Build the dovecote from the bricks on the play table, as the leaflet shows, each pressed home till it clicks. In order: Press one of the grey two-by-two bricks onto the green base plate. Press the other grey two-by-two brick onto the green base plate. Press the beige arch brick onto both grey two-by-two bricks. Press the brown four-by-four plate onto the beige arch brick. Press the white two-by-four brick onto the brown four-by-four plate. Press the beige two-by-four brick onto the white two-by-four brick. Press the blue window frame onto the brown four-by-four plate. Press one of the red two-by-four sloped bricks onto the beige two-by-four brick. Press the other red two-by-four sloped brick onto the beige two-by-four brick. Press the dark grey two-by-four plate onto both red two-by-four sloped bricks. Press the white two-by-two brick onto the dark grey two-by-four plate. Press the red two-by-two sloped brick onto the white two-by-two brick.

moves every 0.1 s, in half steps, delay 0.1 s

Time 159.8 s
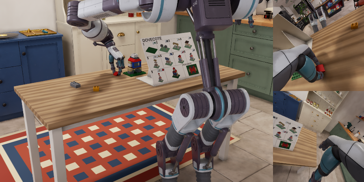C521 R663565700500600501472499596119t521486652i530630654m506630655e696427604 L469648716502600499425502566014t522466654i523418655m509445592e425547641

L500470500t502476492i504525491e493478498
L501438502i504524492m500500496e485466493
L503408501500496500500t502476493i504524492m500500496e477454485
L507388502500490500500m500500496e473448480
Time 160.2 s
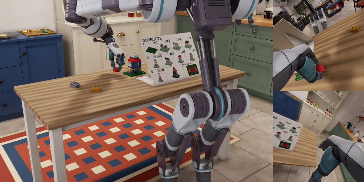C521 R663565700500600501472499596119t521486652i530630654m506630655e696427604 L469637716501600499424502565012t521465653i523419655m509446587e422541640

L513374506500480500500m500500496e473444474
L524390506499468498500e474454471
L534420511499454498500m500500496e475468469
L539452513497444499500e477482468
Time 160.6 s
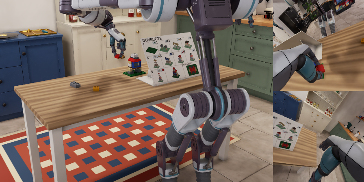C521 R663565700500600501472499596119t521486652i530630654m506630655e697427604 L473616717501600500412501548012t521465653i523419655m509446583e417531634

L542466514499440498500t503476492m500499497e477486466
L542474514499440498500e478488464
L542478514501440497500e478486465
L542480514501440497500e481484467
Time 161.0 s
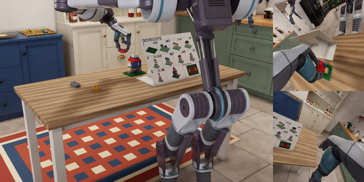C521 R662565700500600501472499596119t521486652i530630654m506630655e696427604 L482609720501600499400501508012t521465653i523419655m509445580e413528628

L543486512501440497500e482484468
L544482515502438499500e486476475
L544486514502438499500e489472481
L540482515502442499500e493464488
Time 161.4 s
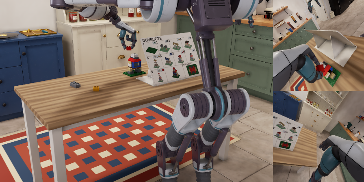C521 R663565700500600501472499596119t521486652i530630654m506630655e696427604 L492605723501600500408501462012t521465653i523419655m509445580e410523623

L538486511502446499500e495462493
L535498513502456499500e501468502
L526528507502468499500e503488507
L513540506502480499500e506500511
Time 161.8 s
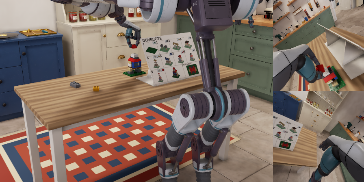C521 R663565700500600501472499596119t521486652i530630654m506630655e696427604 L497605725501600501421502439012t521465653i523419655m509445580e410517624

L504546500e502510506
L500528500e501508502
L499516498
hold
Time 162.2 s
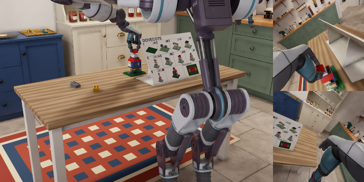C521 R662565700500600501472499596119t521486652i530630654m506630655e696427604 L498612725502600501423502436012t521465653i523419655m509445580e411518625

L500500500
hold
hold
hold
hold
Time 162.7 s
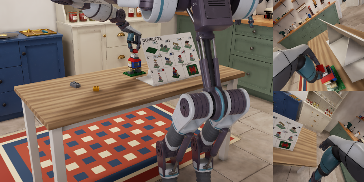C521 R663565700500600501472499596119t521486652i530630654m506630655e696427604 L498612725502600501423502436012t521465653i523419655m509445580e411519625

L500506500502498499500
L497510499503496497500
L497512499
L497508499
L500506500
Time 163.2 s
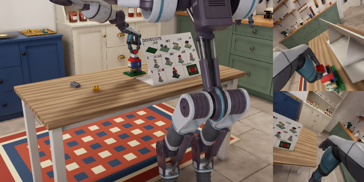C521 R663565700500600501472499596119t521486652i530630654m506630655e696427604 L498614725503600502424504435012t521465653i523419655m509445580e411520624

L500506500
hold
hold
hold
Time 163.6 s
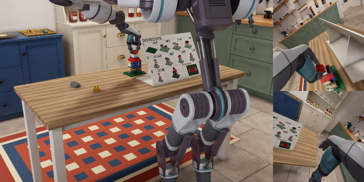C521 R663565700500600501472499596119t521486652i530630654m506630655e696427604 L498614725503600502424504435012t521465653i523419655m509445580e411520624

L500502500
L500498500
L499498498t504476493m500499499
L501498497
L501502497
hold
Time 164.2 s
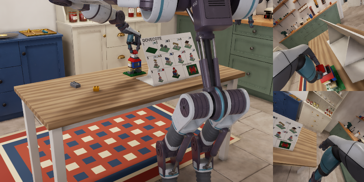C521 R663565700500600501472499596119t521486652i530630654m506630655e696427604 L498613725503600502424504435013t522465653i523419655m509444579e410520624

L500504500
L500504500
hold
L500504500
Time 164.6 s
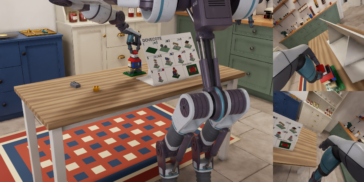C521 R663565700500600501472499596119t521486652i530630654m506630655e696427604 L498614725503600503424504435013t522465653i523419655m509444579e410520624

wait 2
L501508502
L501512504499500503500
L501514502
L501516502
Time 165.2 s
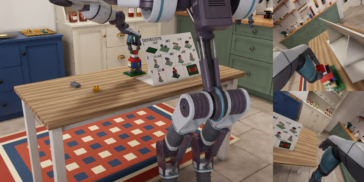C521 R663565700500600501472499596119t521486652i530630654m506630655e696427604 L498614725502600502424503435013t522465653i523420654m509444579e411520625

L501518502
L500518500
L500520500
hold
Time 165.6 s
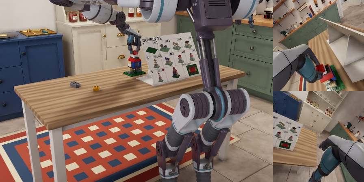C521 R663565700500600501472499596119t521486652i530630654m506630655e696427604 L498615725502600502424503435013t522465653i523420654m509444579e411521625

Lt502476493
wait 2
L498514501t501488497i502512497
L498508501t501500500i500501500
L501504502t500501500i500499500e501496502
L501502502e501494502
L500498500t500500499e500496500
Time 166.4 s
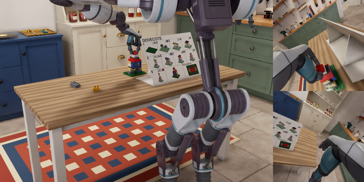C521 R663565700500600501472499596119t521486652i530630654m506630655e696427604 L498615725502600502424503435016t522467653i523418655m509444579e411520625

L500494500t500501500i500499500e499496498
L500476500t500504500i499496500m500500501e499490496
L499454498t500509501i499490500m500501506e493480488
L489424489t500511500i499489500m500500507e488468473
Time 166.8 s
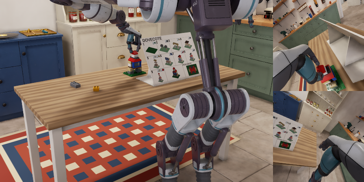C521 R663565700500600501472499596119t521486652i530630654m506630655e696427604 L498609725502600502424503435026t522474653i522410655m509444582e410518624

L475408473t500511500i499489500m500500507e477462449
L447422445t500508500i500492500m499500507e463472413
L425464413i500495500m499501506e458496388
L411484405i500498500m500501505e458508372
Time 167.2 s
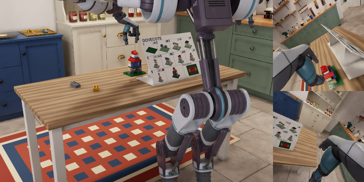C521 R663565700500600501472499596119t521486652i530630654m506630655e695427604 L489597715501600503424503435039t522483653i522401655m508445590e404513608

L414492408t500501500e465508374
L428498422
L443496438
L460498457
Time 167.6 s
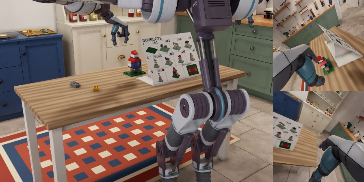C521 R662565700500600501472499596119t521486652i530630654m506630655e695427604 L474595699502600503424503435040t522484653i522401655m509445593e399515586

L474502469
L485502484
hold
hold
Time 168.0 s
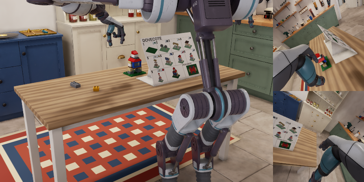C521 R663565700500600501472499596119t521486652i530630654m506630655e695427604 L470595695502600502424503435040t522484653i522401655m509445593e398516580

L501500502
hold
hold
hold
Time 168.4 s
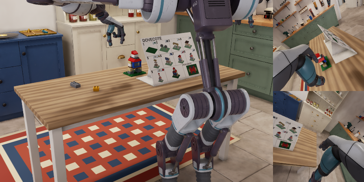C521 R663565700500600501472499596119t521486652i530630654m506630655e695427604 L470595695502600502424503435040t522484653i522401655m509445593e398516581

hold
hold
hold
hold
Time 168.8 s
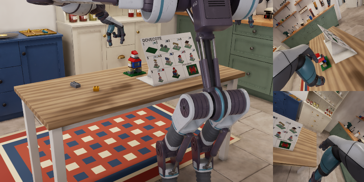C521 R663565700500600501472499596119t521486652i530630654m506630655e695427604 L470595695502600502424503435040t522484653i522401655m509445593e398516581

hold
hold
hold
hold
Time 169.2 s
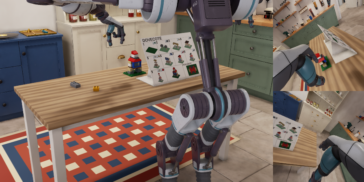C521 R663565700500600501472499596119t521486652i530630654m506630655e695427604 L470595695502600502424503435040t522484653i522401655m509445593e398516581

done
